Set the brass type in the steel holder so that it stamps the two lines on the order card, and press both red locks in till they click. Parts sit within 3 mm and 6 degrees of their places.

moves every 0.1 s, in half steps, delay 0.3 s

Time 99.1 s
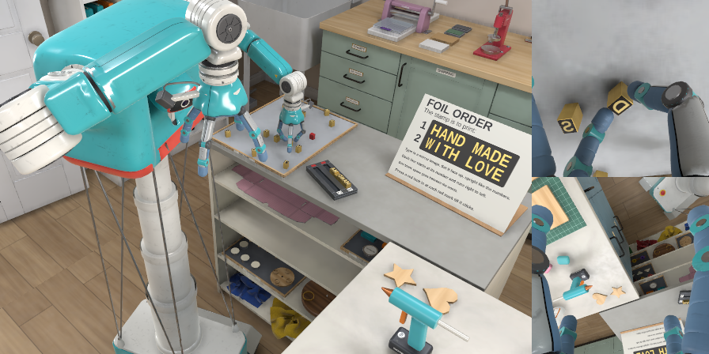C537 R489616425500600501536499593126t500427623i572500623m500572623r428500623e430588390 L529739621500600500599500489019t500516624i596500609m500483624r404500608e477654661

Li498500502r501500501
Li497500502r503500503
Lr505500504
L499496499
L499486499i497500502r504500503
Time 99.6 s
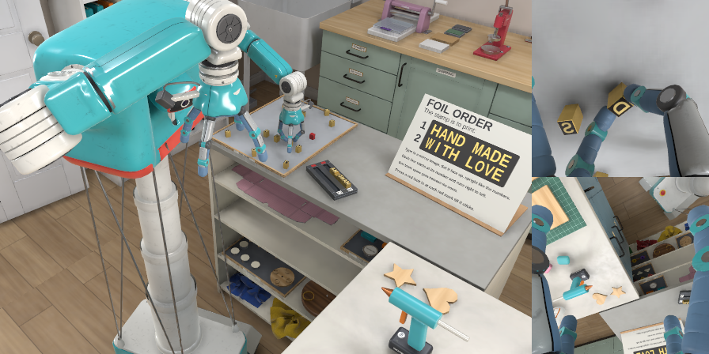C537 R489616425500600501536500593126t500427623i572500623m500572623r428500623e430588390 L529739621500600500599500489015t500514623i595500609m500485623r404500609e477654661

L500474500
L501460499500494500500
L506452494500486500500
L519454476500482500500
L535460455500480500500
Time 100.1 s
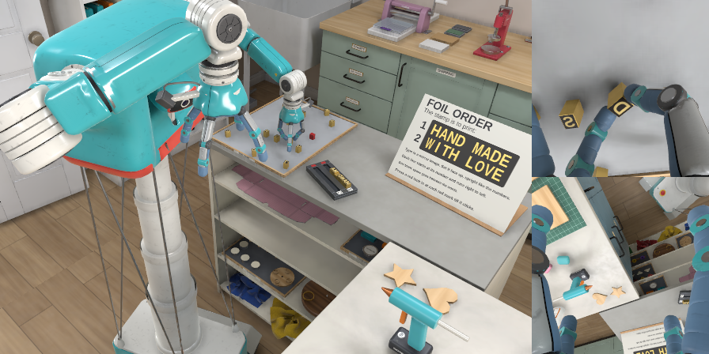C537 R489616425500600501536500593126t500427623i572500623m500572623r428500623e430588390 L529737621500600500599500489015t500514623i591500612m500486623r409500613e477653662

L548474437500478500500
L554486426500476500500
L558494422499476501500
L558496422499476501500
L558498422500474500500
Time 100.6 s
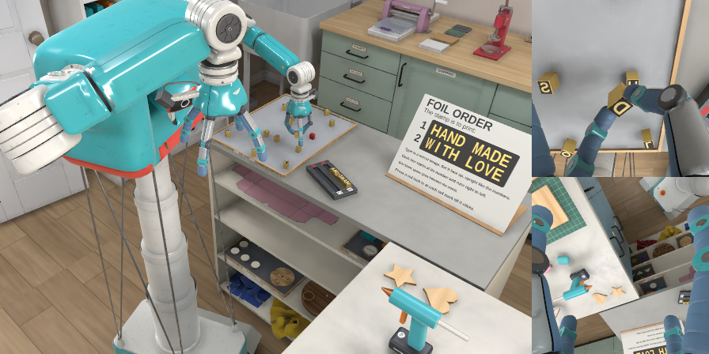C537 R489616425500600501536500593126t500427623i572500623m500572623r428500623e430588390 L536727612500600500600500506015t500514623i590500613m500486623r410500613e484654659

L557498423501476499500
L551502432500478500500
L542508443500478500500
L531514457500482500500
L520518469499486499500
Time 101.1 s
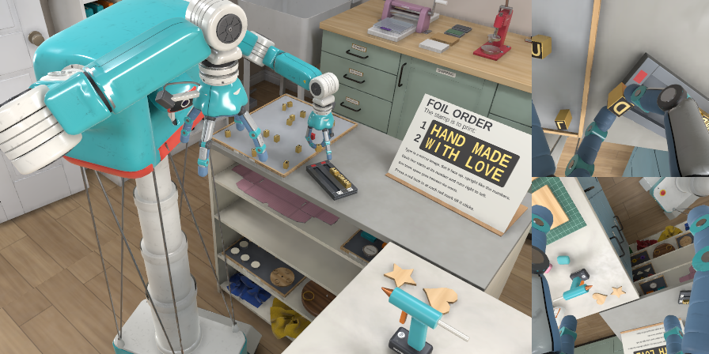C537 R489616425500600501536500593126t500427623i572500623m500572623r428500623e430588390 L552726591500600500596500530014t500514623i590500613m500486623r410500613e500666641

L510516485499490499500
L503510494
L500504500501500499500
hold
hold
